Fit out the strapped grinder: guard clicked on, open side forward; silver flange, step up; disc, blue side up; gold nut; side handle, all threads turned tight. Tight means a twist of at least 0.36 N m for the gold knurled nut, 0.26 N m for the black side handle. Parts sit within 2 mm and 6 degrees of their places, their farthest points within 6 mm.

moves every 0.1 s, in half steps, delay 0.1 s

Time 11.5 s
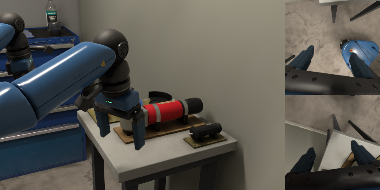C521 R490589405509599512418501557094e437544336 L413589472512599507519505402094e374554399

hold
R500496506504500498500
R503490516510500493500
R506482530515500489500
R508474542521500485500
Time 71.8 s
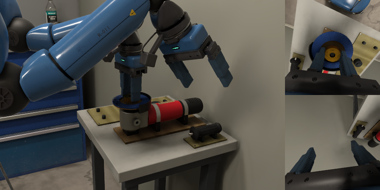C521 R538551401555582517435528571094e440544371 L494581453501600500448500585039e415537459

L500500500502602500500
L500500500502602500500
L500500500502602500500
L500500500502604500500
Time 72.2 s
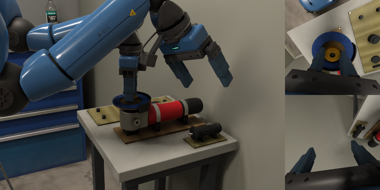C521 R538551401555582517435528571094e440544371 L494581453500600500523500597039e415537459

L500500500502604500500
L500500500502602500500
L500500500502602498500
L500500500502602498500
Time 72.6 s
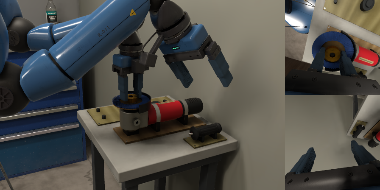C521 R538551401555582517435528571094e441544371 L494581453500600500585500552039e416537459

L500500500502602498500
L500500500502602498500
L500500500502602498500
L500500500502602498500
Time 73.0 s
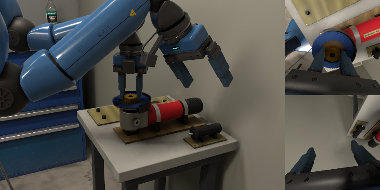C521 R538551401555582517435528571094e440544371 L494581453500600500597500477039e416537459

L500500500502604498500
L500500500500604498500
L500500500500598498500
L500500500500576498500
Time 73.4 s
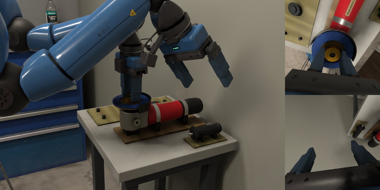C521 R538551401555582517435528571094e440544371 L494581453500600501552501414039e416537459

L500500500500552500510
L498500500500526500508
hold
hold
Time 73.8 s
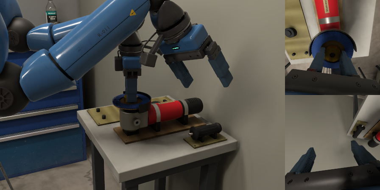C521 R538551401555582517435528571094e440544371 L494581453500600501512501401046e415537459

L500498500500496500500
L500498500500474500500
L500500500500448498500
L500500500500424498500
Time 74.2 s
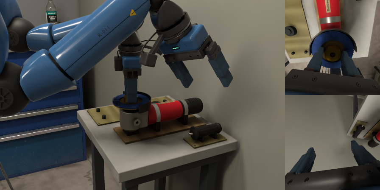C521 R538551401555582517435528571094e440544371 L494581453500600501520501402047e415537459

L500500500500408500500
L500498500500400500500
L500500500500398500500
L500500498498398498500
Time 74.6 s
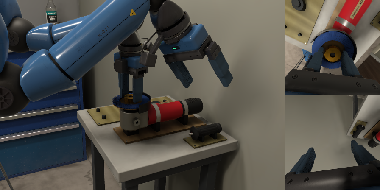C521 R538551401555582517435528571094e440544371 L494581453501600501577500436047e415537459

L500500500498398498500
L500500500500398500500
L500498500500398500500
L500498500500398500500
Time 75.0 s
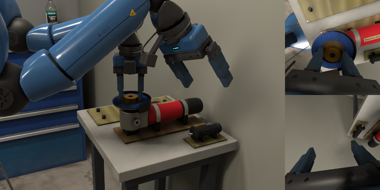C521 R538551401555582517435528571094e441544371 L494581453501600501600499509047e415537459

L498500500500396500500
L500500500498398500500
L500500500498398498500
L500498500500398498500
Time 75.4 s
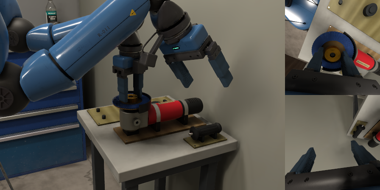C521 R538551401555582517435528571094e440544371 L494581453500600501564499577047e415537459

L498500500500398500500
L500500500500398500500
L500500500498398500500
L500498500498398500500
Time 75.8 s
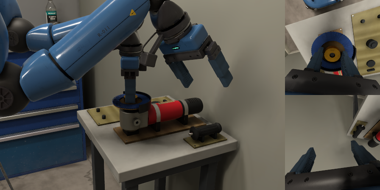C521 R538551401555582517435528571094e440544371 L494581453501600501491499600047e415537459

L500498500500398500500
L500500500500398498500
L498500500500398498500
L498500500500398500500
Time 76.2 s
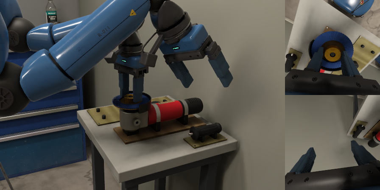C521 R538551401555582517435528571094e440544371 L494581453501600501423500564047e415537459

L500500498498398500500
L500500500498398498500
L500498500500398498500
L500498500500398500500
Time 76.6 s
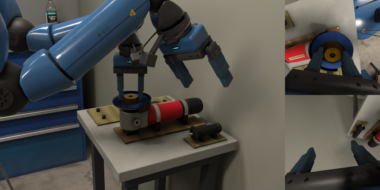C521 R538551401555582517435528571094e440544371 L494581453501600500400501491047e415537459

L500500500500398500500
L500500500500398500500
L500500500500402500500
L500498500500422498500
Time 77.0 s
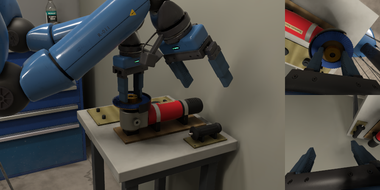C521 R538551401555582517435528571094e440544371 L494581453500600501436501423047e415537459

L498498500500448498500
L498500500500474500500
hold
hold
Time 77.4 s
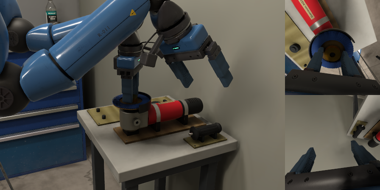C521 R538551401555582517435528571094e440544371 L494581453501600501474501404047e415537459

L500500500500500500460
L500500500500500500460
L500498500500500500460
hold
L500500500500502500460
L500500500500502500490
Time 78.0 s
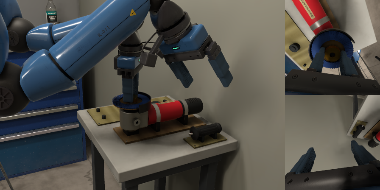C521 R538551401555582517435528571094e440544371 L494581453500600501474501403040e415537459

L500500500500500500490
L500500500500500500490
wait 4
L500500500500524500500
L500500500500554500500
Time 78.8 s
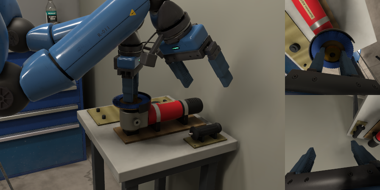C521 R538551401555582517435528571094e440544371 L494581453500600501471501404040e415537459

L500500500500578500500
L500500500500594500500
L500500500500600500500
L500500500500602502500
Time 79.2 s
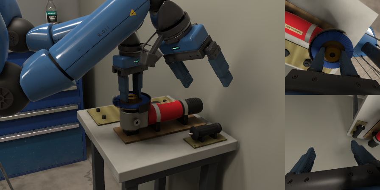C521 R538551401555582517435528571094e440544371 L494581453501600501420501439040e415537459

L500500500502602502500
L500500500502604502500
L500500500502604502500
L500500500502602502500
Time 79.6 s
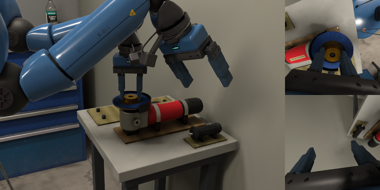C521 R538551401555582517435528571094e440544371 L494581453501600500401501514040e415537459

L500500500502602502500
L500500500502602502500
L500500500502602502500
L500500500502598500500
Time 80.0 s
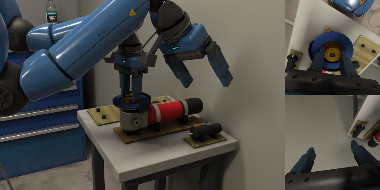C521 R538551401555582517435528571094e440544371 L494581453501600500440501580040e415537459

L500500500504574500500
L500500500504548500500
L500500500504536500500
L500500500504534500500
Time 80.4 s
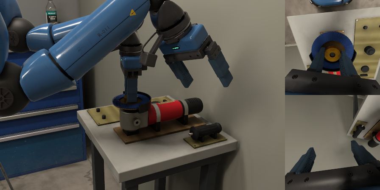C521 R538551402555582517435528571094e440544371 L494581453501600499486501599040e415537459

L500500500504534500500
L500500500504538500500
L500500500504562500500
L500500500504584500500
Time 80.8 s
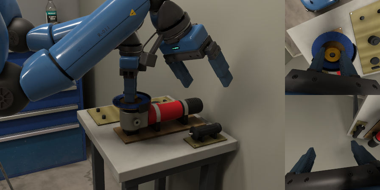C521 R538551402555582517435528571094e440544371 L494581453501600499516501599040e415537459

L500500500504570500500
L500500500504548500500
L500500500504536500500
L500500500504534500500
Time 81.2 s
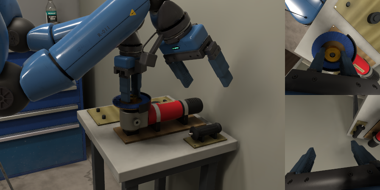C521 R538551402555582517435528571094e440544371 L494582453500600499560501580040e415537459

L500500500504534498500
L500500500504538498500
L500500500504562498500
L500500500504588498500
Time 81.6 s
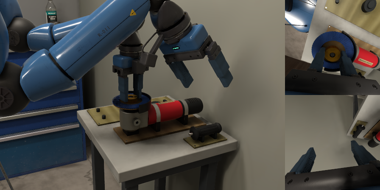C521 R538551401555582517435528571094e440544371 L494582453500600499581501558040e415537459

L500500500504600498500
L500500500504602498500
L500500500502602498500
L500500500502602498500
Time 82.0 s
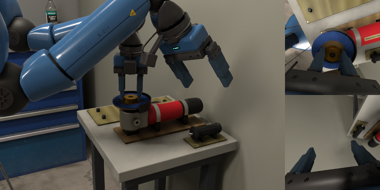C521 R538551401555582517435528571094e440544371 L494582453499600500599501486040e416537459

L500500500500602498500
L500500500500602498500
L500500500500602498500
L500500500500598498500
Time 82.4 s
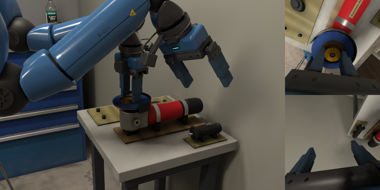C521 R538551401555582517435528571094e440544371 L494582453500600501560501420040e416537459

L500500500500578498500
L500500500500552498510
L500500500500526500507
L500500500500508500500
